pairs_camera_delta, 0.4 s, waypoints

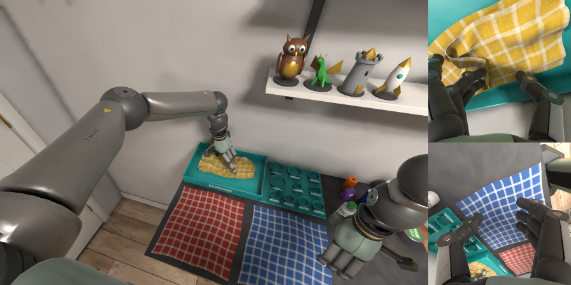R 313 281 476, -1 74 67, -64 51 -57, 54, tips 0 -37 145, 23 35 147, 0 35 147, -23 35 147. L 39 70 836, 12 66 75, -71 -47 53, 50, tips 0 36 144, 23 -89 138, 0 -32 146, -23 -33 147. Base. Camera 650, 0 -72 -69

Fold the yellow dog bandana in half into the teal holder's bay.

R: position x=+0 y=+0 z=+1 rotation rx=-0.1 ry=+0.0 rz=+0.0 grip=+1 thumb thumb_x=+0 thumb_y=+0 thumb_z=+0 index index_x=+0 index_y=+0 index_z=+0 middle middle_x=+0 middle_y=+1 middle_z=+0 ring ring_x=+0 ring_y=+0 ring_z=+0 | L: position x=+0 y=+5 z=+3 rotation rx=-0.6 ry=+0.4 rz=+0.0 grip=-6 thumb thumb_x=+0 thumb_y=-7 thumb_z=+2 index index_x=+0 index_y=+0 index_z=+0 middle middle_x=+0 middle_y=-1 middle_z=+0 ring ring_x=+0 ring_y=+0 ring_z=+0 | base forward=+0 left=+0 turn_left=+0.0
